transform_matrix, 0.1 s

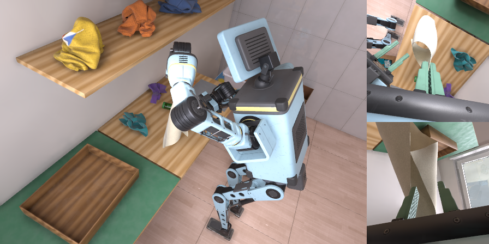R 360 177 318, 46 79 -41, -87 50 0, 37. L 435 217 437, -1 0 -100, 97 22 -1, 2. Base. Camera -8 1037 1149, 31 -65 -69, -85 -52 10
right matrix: -0.203 -0.867 0.456 0.360 -0.352 0.499 0.792 0.177 -0.914 0.000 -0.406 0.318; gripper: 0.037
left matrix: -0.222 0.975 -0.006 0.435 0.975 0.222 0.000 0.217 0.001 -0.006 -1.000 0.437; gripper: 0.002
base: 0.000 0.000 0.000

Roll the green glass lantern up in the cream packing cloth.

right matrix: -0.202 -0.867 0.455 0.368 -0.351 0.498 0.793 0.190 -0.914 0.000 -0.405 0.313
left gripper: 0.000
